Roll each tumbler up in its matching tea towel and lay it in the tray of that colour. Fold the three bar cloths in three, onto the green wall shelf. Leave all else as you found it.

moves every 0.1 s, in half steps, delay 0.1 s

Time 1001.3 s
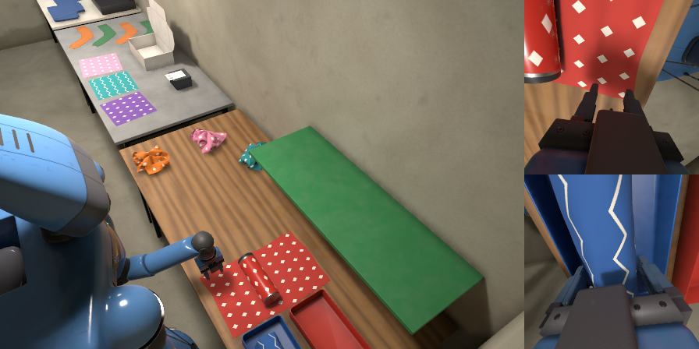C546 R535831330504600503585495553094e457796323 L462829430509599506415510448048e383797413

R500462500507498488500 L498506499499500502500
R501460503507498488500 L496506500498500503500
R497460505509500486500 L496504500
R488462511509500486486 L497504498499500502500
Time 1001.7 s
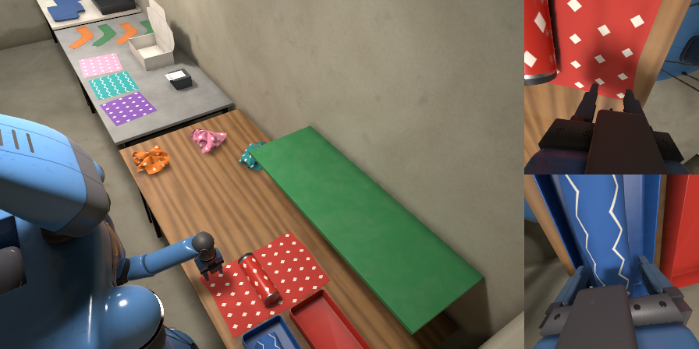C546 R535823330513599508584485553094e455796323 L462831430507600505415508448048e383797413

R467472534505500492500 L497506498499500502500
R446484556502500497478 L497506498499500502500
R437492567 L497506498499500502500
R437496569503500499488 L497504498498500503500
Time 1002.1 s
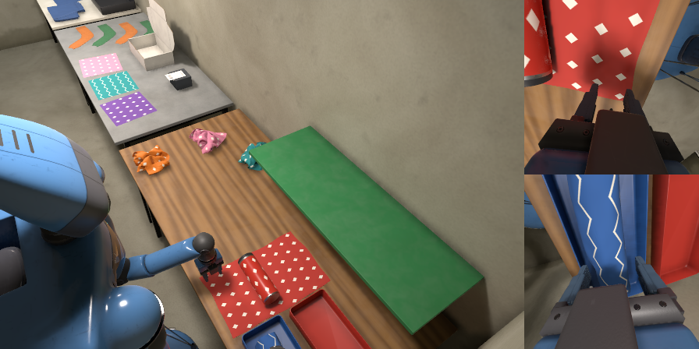C546 R529817337520597512582477552076e447797323 L461832430505600504415507448048e383797413

R439498570 L498504499
R439500570502500501492 L498504499499500502500
R439500570 L497506498499500502500
R442502570500500500497 L497506498499498502500
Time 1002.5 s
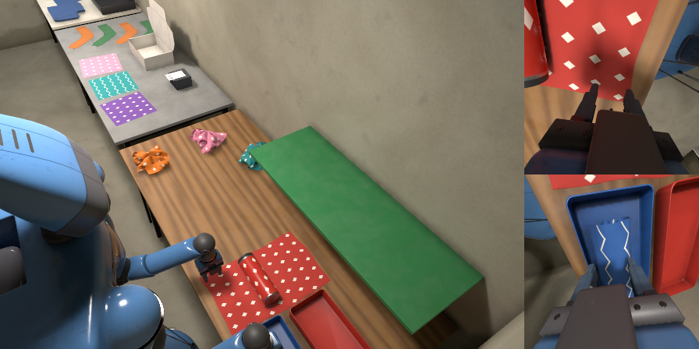C546 R515816353520597513582476551056e437797321 L461833429504600503415504447048e383797413

R442512570498500503500 L497506498499498502500
R440522569496498510497 L498506499498500503500
R442534565495498511500 L498504499
R447546561495500511500 L498504499499500502500
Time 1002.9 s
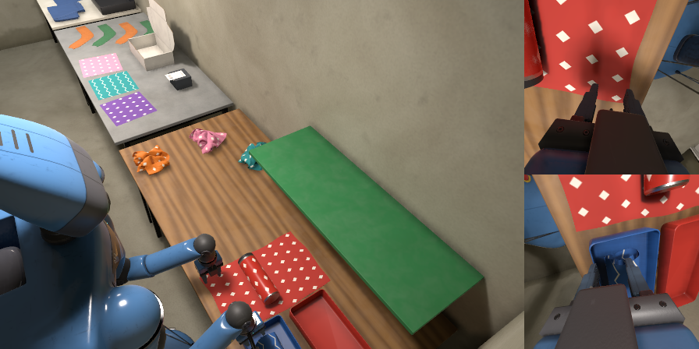C546 R502818368518598511583479552050e436797317 L460834429502600502415502447048e383797413

R450558553492500516500 L497506498
R455564545487500520500 L496506500499500502500
R468554532488500519500
R481540519493500515500 L500502500499500502500
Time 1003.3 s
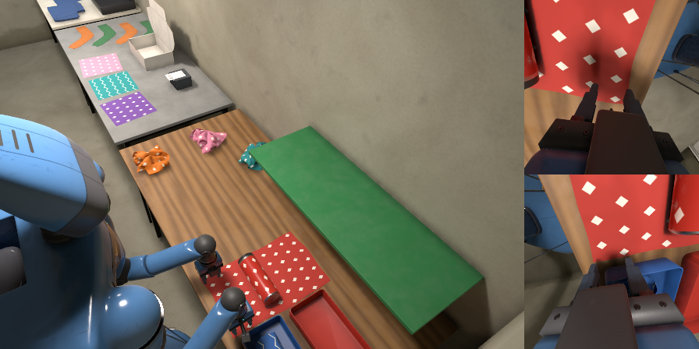C546 R491830380507600504584492553050e439797319 L459836429500600501415501447048e383797413

R492522509497500508500
L498500499
hold
hold
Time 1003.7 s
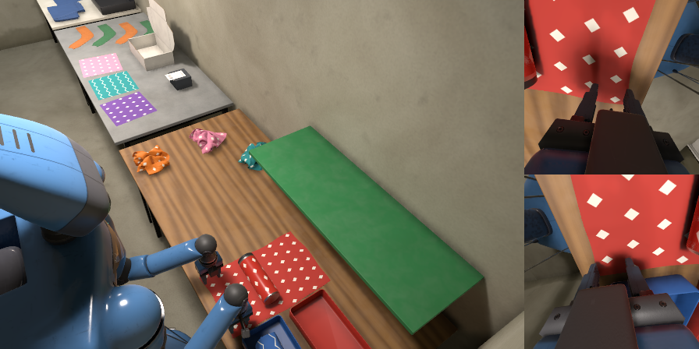C546 R488836382500600500585500553050e441797321 L459836429500600500415500447048e383797413

hold
R500500500
hold
hold
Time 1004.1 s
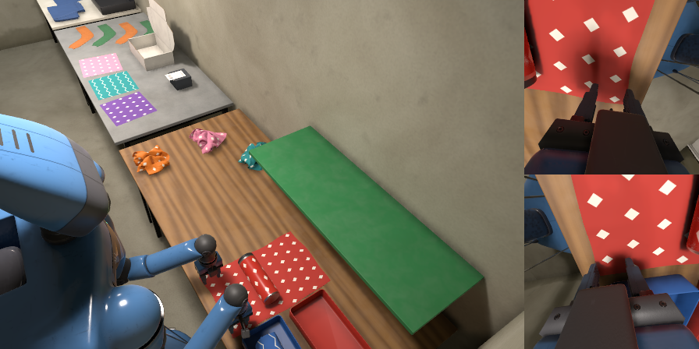C546 R488836382500600500585500553050e441797321 L459836429500600500415500447048e383797413

hold
R500502500 L499502502
R500506500 L499506502
R500510500 L499508502498500499500
R499512502 L499510502
R499512502 L499512502
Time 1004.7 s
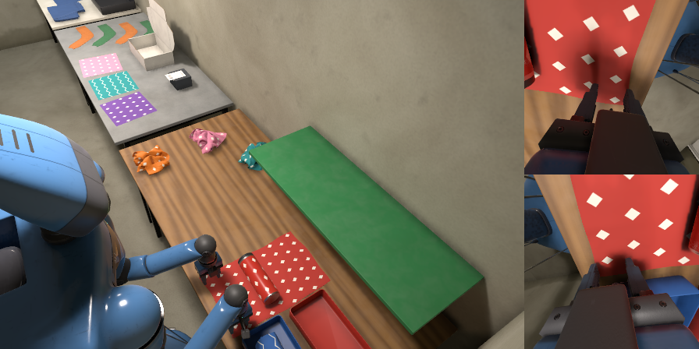C546 R488837382500600500585500553050e441797321 L459837429500600500415500447048e383797413

R500510500 L499512502
R500508500 L500508500
R500506500 L500506500
hold
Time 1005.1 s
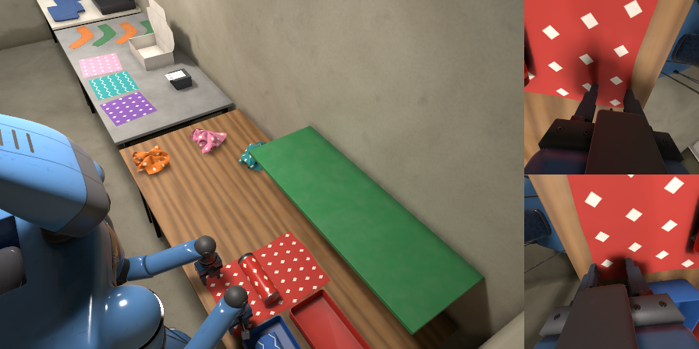C546 R488839383500600500585500553050e441797320 L459839429500600500415500447048e382797413

R500502500500500500497
hold
hold
R500502500500500500496
hold
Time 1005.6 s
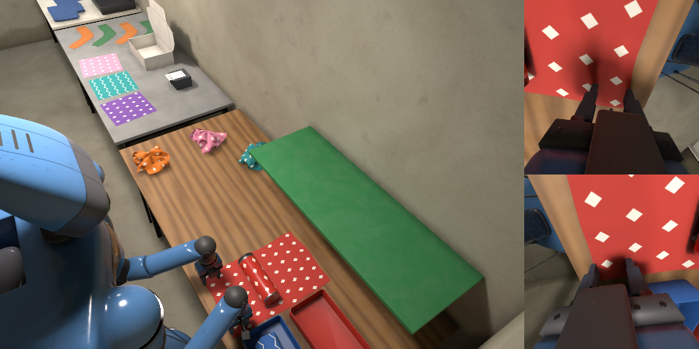C546 R488840383500600500585500553047e441797320 L459840429500600500415500447048e382797413

hold
hold
R503502502500500500492 L503502502500500500490
R507502504500500500490 L507502504500500500490
R508502505500500500492 L508502505500500500490
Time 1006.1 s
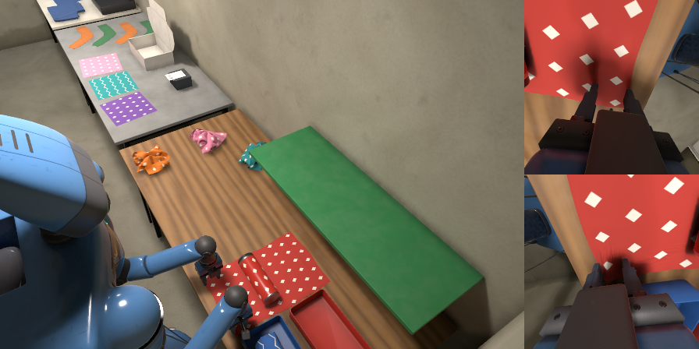C546 R488840383500600500585500553036e441797321 L459840429500600500415500447048e382797413

R508502505500500500490 L508502505
R508502505500500500492 L508502505500500500490
R510502506500500500490 L508502505500500500490
R510502506 L510502506500500500490
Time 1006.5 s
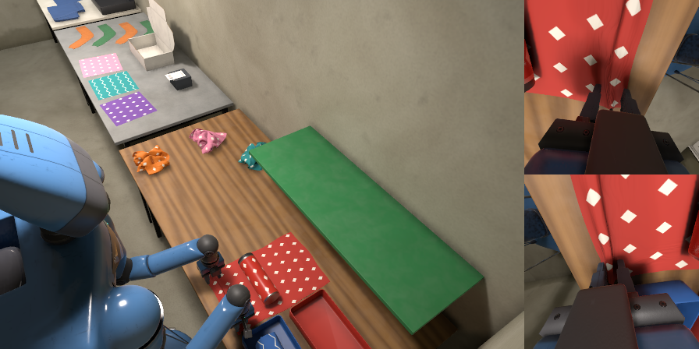C546 R490840384500600500585500553016e442797322 L461840431500600500415500447038e384797414

R508502505500500500492 L510502506500500500490
R510502506500500500492 L510502506500500500490
R510502506 L508502505501500498490
R507502504 L507502504501500498491
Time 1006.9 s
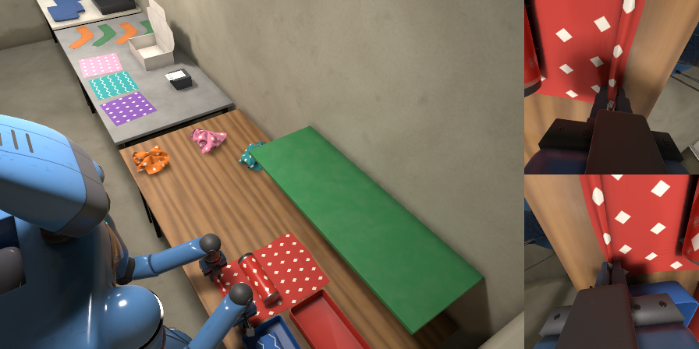C546 R492840385500600500585500553009e443797324 L463839432500600500415500447012e387797414

L503502502500500500494
L502502501500500500495
hold
hold
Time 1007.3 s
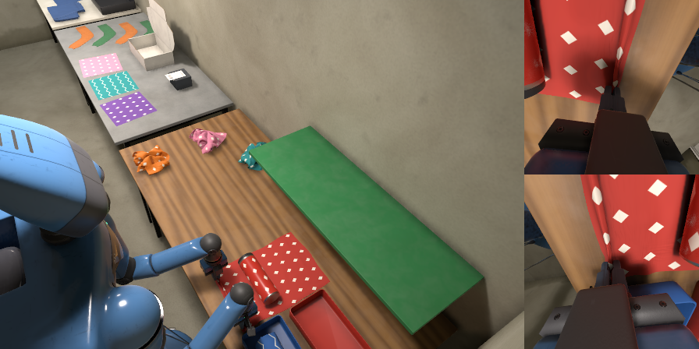C546 R493840385500600500585500553009e444797324 L463839432501600500415500447003e387797414

hold
R502500501
R502492501502500497500 L499494502501500498500
R504482500503500495500 L500482504502500497500
R506468502505500492500 L503468507504500493500
R508458503506500490500 L506460506506500490500
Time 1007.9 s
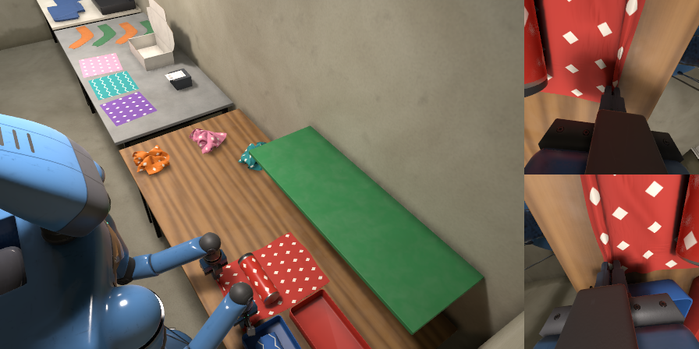C546 R493838386501600501584498553008e443797324 L464838432502600500415502447003e387797414

R511458505507500488500 L509458508509500489500
R515458507507500488500 L512458510509498489500
R523458512506500490500 L521458516506500490500
R529458518504500490500 L528460520505500492500
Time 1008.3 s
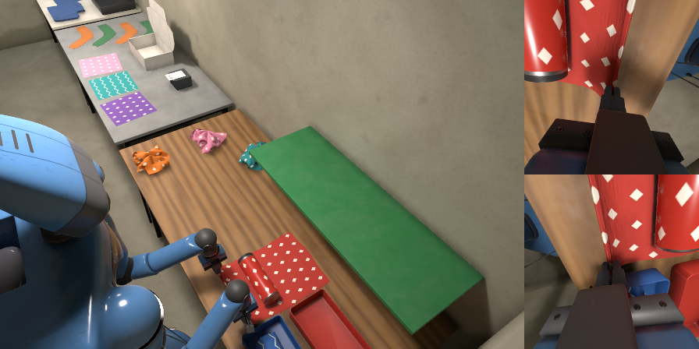C546 R495829387510599507584488553008e443797323 L466829434510599506416512447003e386797414

R536464522504502490500 L534462524505500492500
R540470523505502492500 L538468526505500492500
R542474524504500493500 L542474527504500493500
R543480525503500495500 L542480527505500496500
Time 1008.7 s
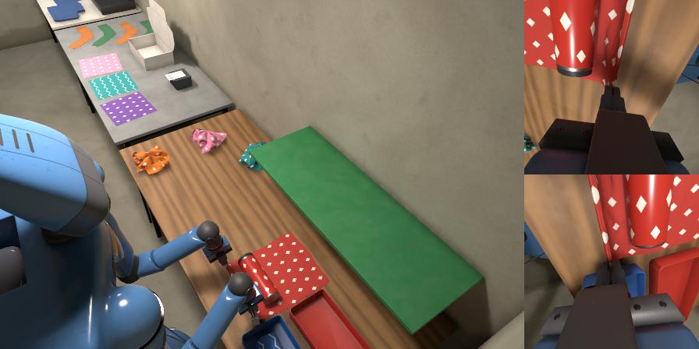C546 R503821391517598511583480552008e447797329 L473820439517598510417520448003e393797416

R545486526 L543486529
R546490529 L545490530
R544494528 L543494529
R542496524 L541496526
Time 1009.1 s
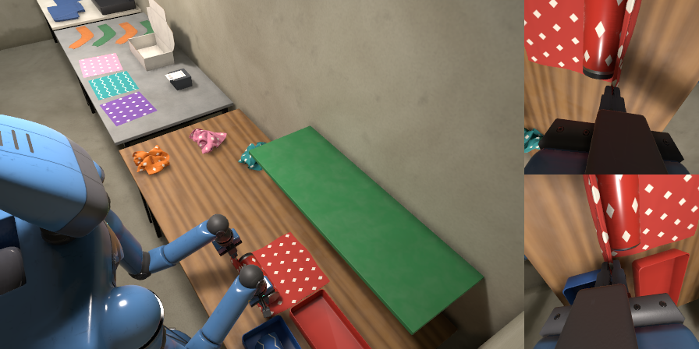C546 R512817397519597512583478552008e454795336 L483817445519598511417522448003e403795419

R533498519499500502500 L532498520
R525500513 L522500514499500502500
R519502512499500502500 L518502513498500503500
R517504511496500502500 L518504513
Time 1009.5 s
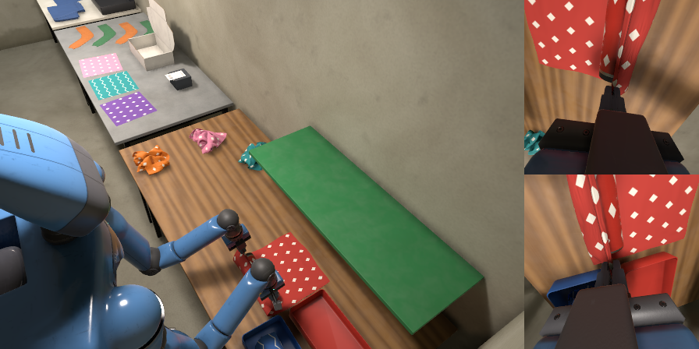C546 R520816402518598512583479552008e460793342 L490816449518598511417521448003e410793422

R520504510496500502500 L519504512499500502500
R520504510498500503500 L519504512498500503500
R520502510 L518504513
R518504509499500502500 L516504512498500503500
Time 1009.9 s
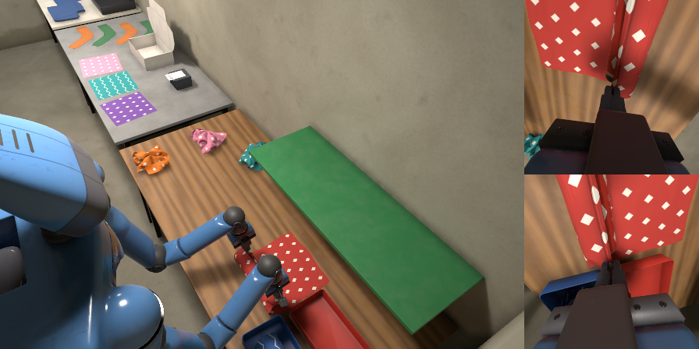C546 R524817405515598510583482552008e464791346 L494817452516598509417519448003e415791424

R515502510498500503500 L515504510
R512502507497500505500 L514502509500498504500
R513502506 L511502509500498504500
R513504506498500503500 L509502508498500503500
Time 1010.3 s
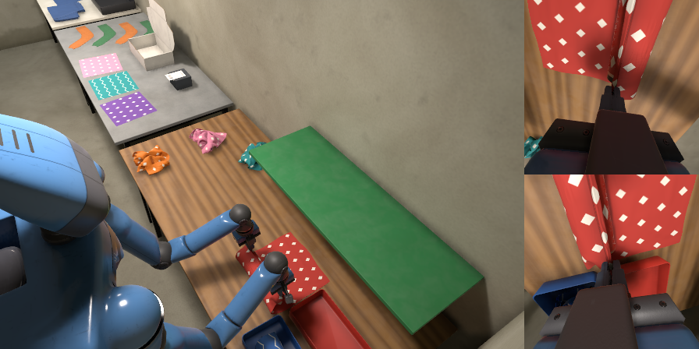C546 R527818407513599509584485553008e468789349 L498818454514599508416516447003e419790426

R510502506498500503500 L510504506498500503500
R510502506496500502500 L512502507498500503500
R510502504 L509502508
R510502504499500502500 L506502506499500502500
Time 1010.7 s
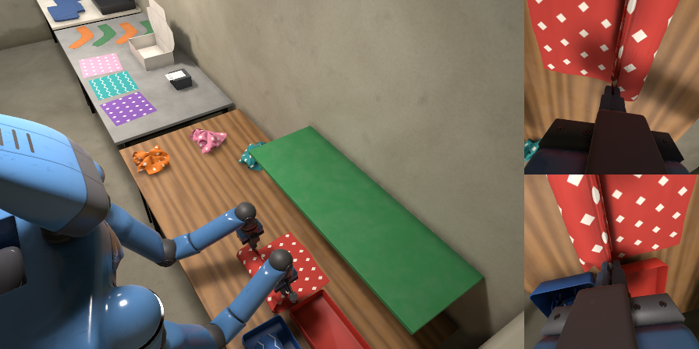C546 R530818408511599507584487553008e471788351 L500818456511599506416513447003e423788427

R508500503 L507502504
R508500503499502502500 L507502504499500502500
R507502504 L505502503
R507502504 L504502505
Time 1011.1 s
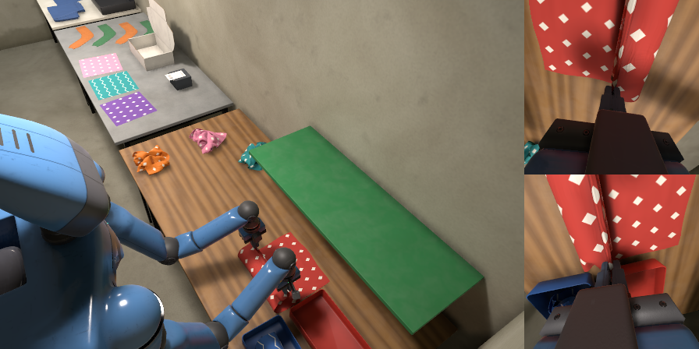C546 R532819409509599506584489553008e473786353 L502819457510599505416511447003e425787428

L504502505
R503500499 L503500502
L502498501501500503500
hold
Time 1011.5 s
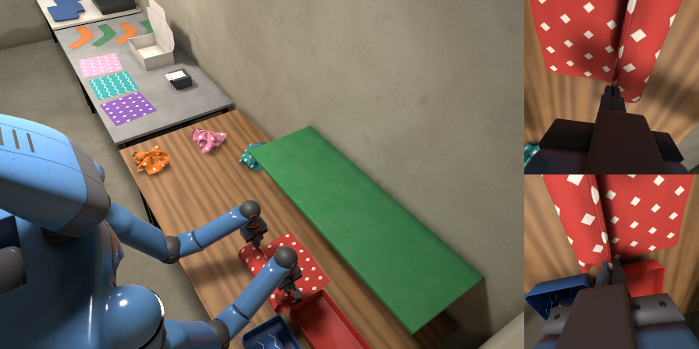C546 R533819410509599506584489553008e473786353 L503819458510599505416511447003e426786429

R500500500499500502500
hold
hold
hold
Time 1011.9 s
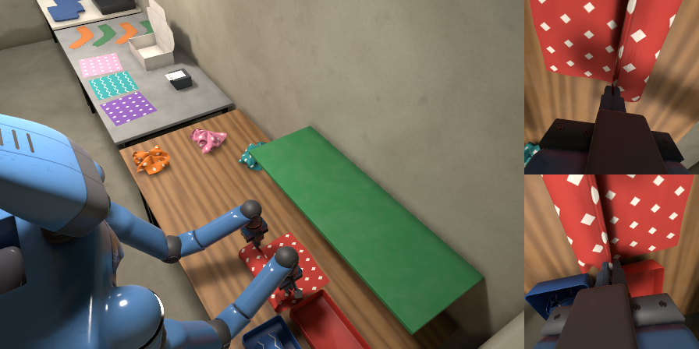C546 R533819410508599506584490553008e474785354 L503819458509599505416510447003e427785429

R506498502500500500520 L505500503500500500525
R513498506500500500534 L512500507500500500540
R519500512 L518500513
R522500514 L521500516
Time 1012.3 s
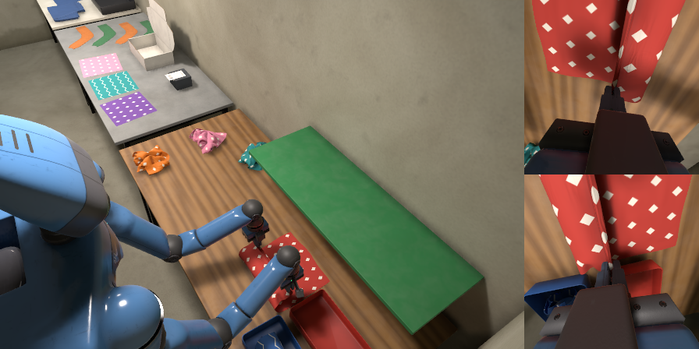C546 R535819411508600506584490553008e475785354 L505819459509600505416510447007e428785429

R522496514 L522496514
R519490512501500498505 L519490512
R512486507 L512484507501500498488
R505484503 L505484503
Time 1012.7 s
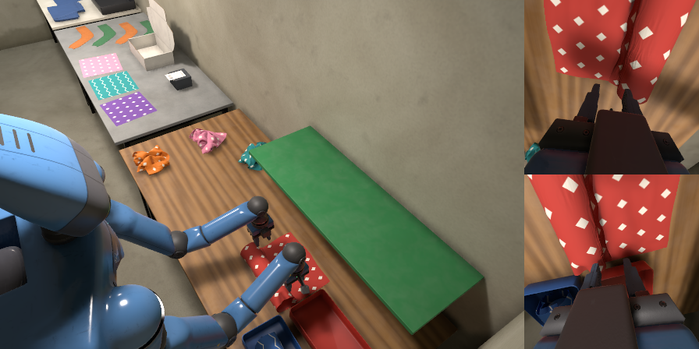C546 R539818414509599506584490553042e478782357 L509818462509600505416510447043e432782432

R502488501 L502488501
hold
hold
hold
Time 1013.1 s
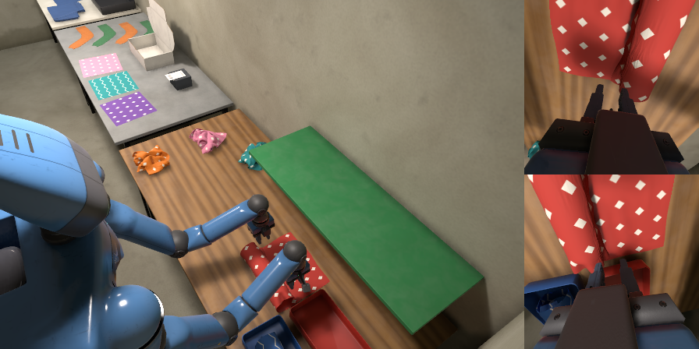C546 R540816414509599506584489553030e479781358 L510816462509599505416511447031e433781432

hold
hold
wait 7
R480498502501500498500 L491500480501500498500
R457498501503500495500 L482500460503500495500
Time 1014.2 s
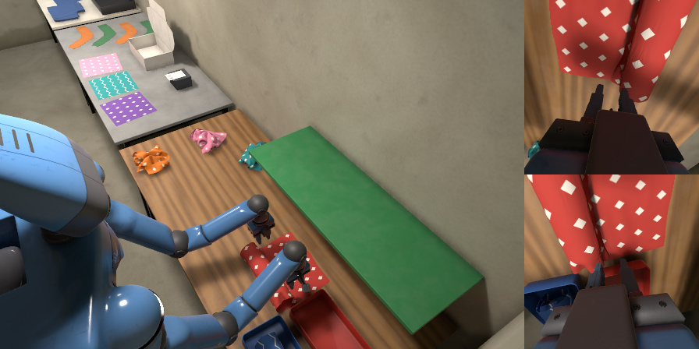C546 R539816414509599506584489553030e479781358 L510816462509599505416511447031e433781432

R433500498506500490500 L470500443506500490500
R418500495507500488500 L458500431507500488500
R413504488505500492500 L449504428505500492500
R417512481503500495500 L447510434503500495500
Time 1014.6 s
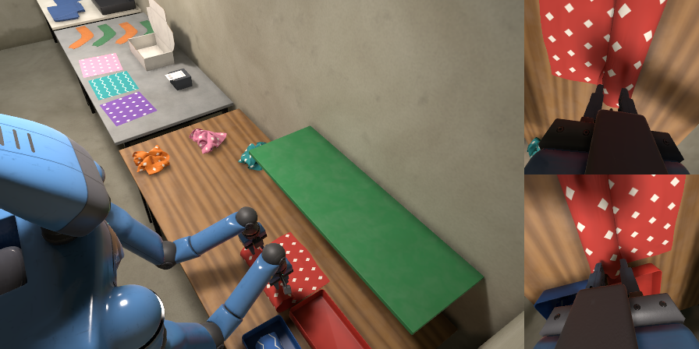C546 R524816414516598510583481552030e468788352 L502816449516598510417519448031e423788425

R435522483 L457522449
R456528487 L469530466
R478524493 L485524483
R494518498 L496516495
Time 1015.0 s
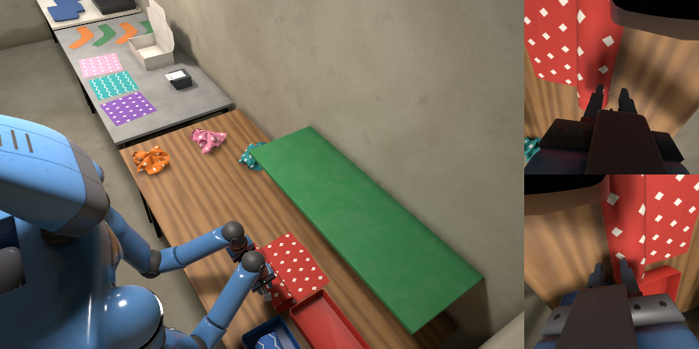C546 R511821410518598511583479552030e458793344 L494821439518598511417521448031e411793419

R500514500 L500514500
R502512501 L502512501
R502510501 L502508501
R503506502 L503504502
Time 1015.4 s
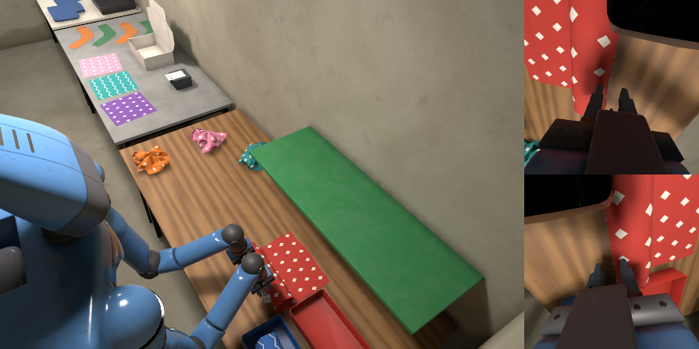C546 R511824411517598511583479552030e457794343 L494824439518598511417521448031e409794418

R511498505 L512500507
R520492513 L520494513
R525494516 L524492515
R525494516 L525494516
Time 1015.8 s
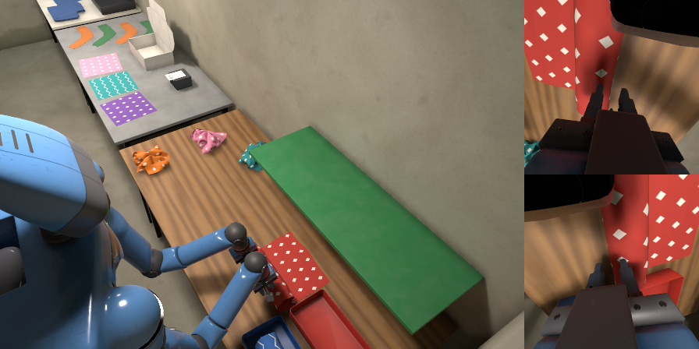C546 R514824412517598511583479552030e459793345 L497824440518598511417521448031e412793419

R524494515 L525496516
R525496516 L525496516
R525496516 L525496516
R525498516 L525496516
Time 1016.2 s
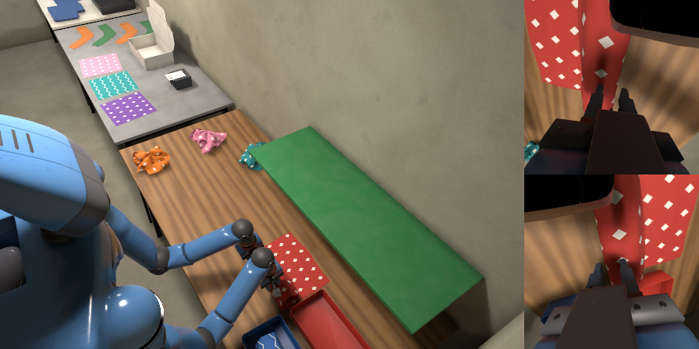C546 R520823416517598511583479552030e463791349 L502823444518598511417521448031e417791421

R525498516 L525498516
R525498516 L525498516
R525500516 L525500516
R525502516 L525502516
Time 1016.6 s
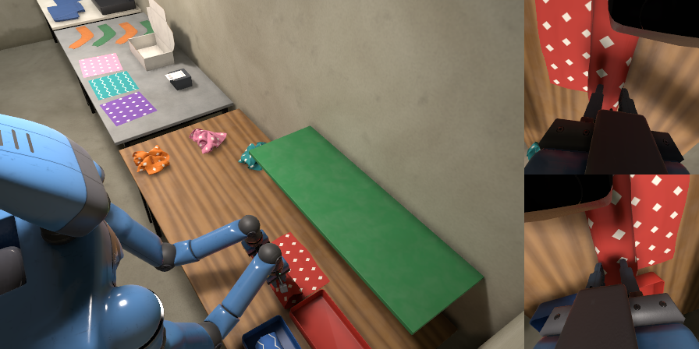C546 R526822419517598511583479552030e467788353 L508822448518598511417521448031e423788423

R525500516 L525500516
R525496516 L525496516
R527494517 L525494516
R525494516 L525494516
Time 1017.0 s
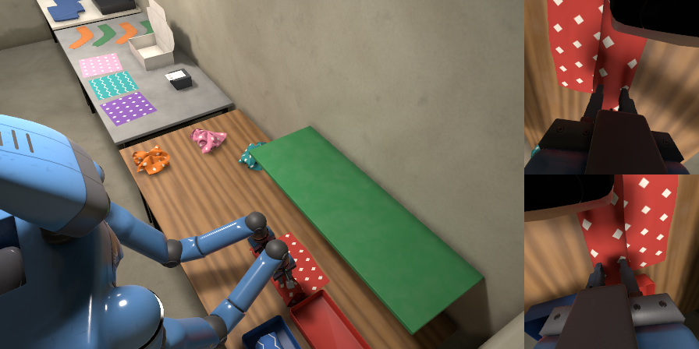C546 R531822423517598511583479552031e471785357 L514821451518598511417521448031e428785425

R525496516 L525496516
R525498516 L525498516
R527498517 L526500519
R526498519 L526500519
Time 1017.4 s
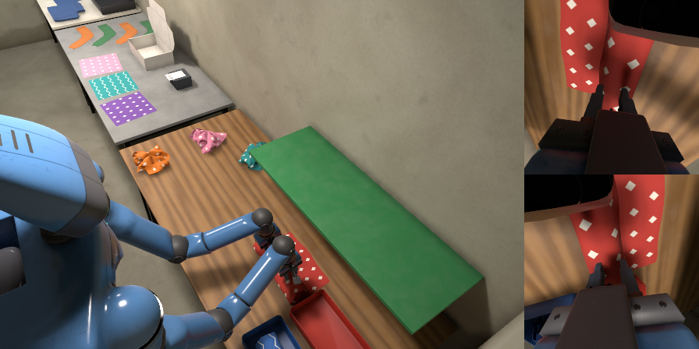C546 R537820426517598511583479552030e475782361 L519820454517598511417521448031e433782427

R527500517 L527500517
R524500515 L524502515
R515500510 L515502510
R505502503
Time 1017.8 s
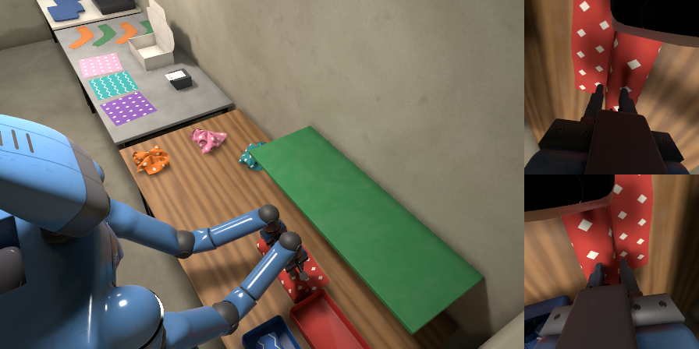C546 R542820430517598511583480552030e480778364 L525820458517598511417520448031e439778429

hold
hold
L498496499
L497490498501500498500
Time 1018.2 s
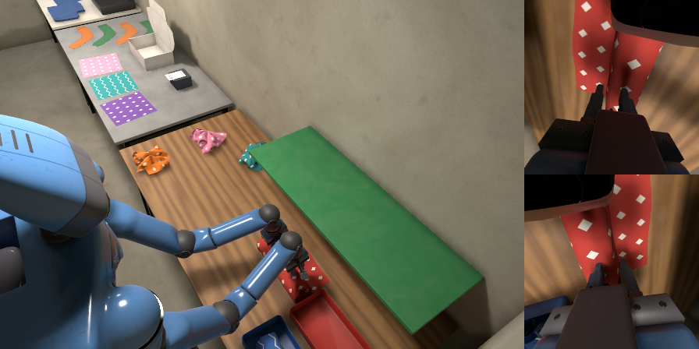C546 R542820430517598511583479552030e480777365 L525820458518598511417521448031e439777430

L485488493504500493500
L471488486507500488503
L449494475510500485500
L433504465510500485504
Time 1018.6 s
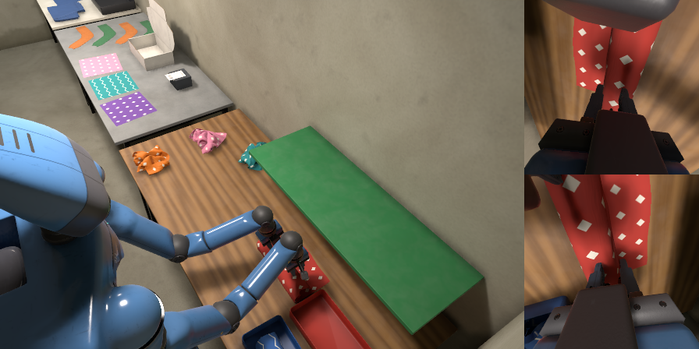C546 R543820430517598511583480552030e480777365 L520817456524596514419528449031e434782428

L431522463512500481500
L439536469514500478500
L457550478514500478500
L474554486512500481500
